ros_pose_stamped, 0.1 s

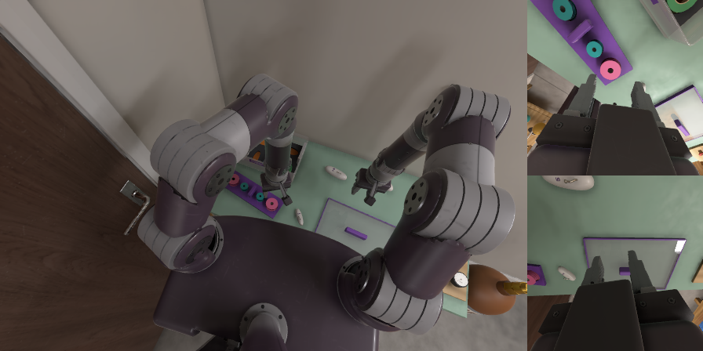R 400 -239 926, 1 0 -100, 0 -100 0, 41. L 333 61 900, 0 0 -100, 43 -90 0, 58. Base. Camera 3 15 1717, 42 11 -90, 25 -97 0
right_pose: {position: {x: 0.3998, y: -0.2390, z: 0.9256}, orientation: {x: -1.000, y: 0.002, z: -0.006, w: 0.000}}
right_gripper: {position: 0.0411}
left_pose: {position: {x: 0.3328, y: 0.0609, z: 0.8997}, orientation: {x: -0.976, y: -0.219, z: -0.002, w: 0.001}}
left_gripper: {position: 0.0575}
base: {forward: 0.0000, left: 0.0000, turn_left: 0.000}

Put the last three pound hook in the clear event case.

right_pose: {position: {x: 0.4002, y: -0.2392, z: 0.9257}, orientation: {x: -1.000, y: 0.002, z: -0.006, w: 0.001}}
left_pose: {position: {x: 0.3191, y: 0.0098, z: 0.8990}, orientation: {x: -0.975, y: -0.223, z: 0.002, w: 0.001}}
